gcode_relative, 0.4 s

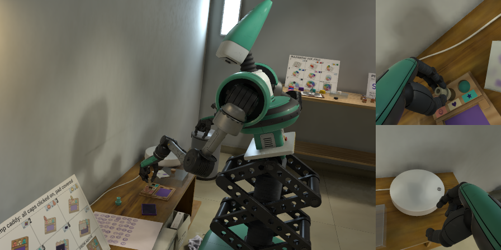R 391 -417 206, 22 37 -90, 85 -53 -1, 28, tips 15 17 124, 15 77 125, 6 43 74, -10 41 66, -22 39 59. L 524 -35 62, -11 0 -99, -99 -3 11, 9, tips 14 -34 124, 24 -57 125, 6 -59 125, -10 -43 56, -22 -42 51. Base. Camera -69 1556 831, 25 -93 -27, -95 -29 10

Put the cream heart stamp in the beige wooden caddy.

T2 G91 G1 X-2.1 Y0.1 Z-22.3 A-0.8 B-1.9 C0.0 S0.0
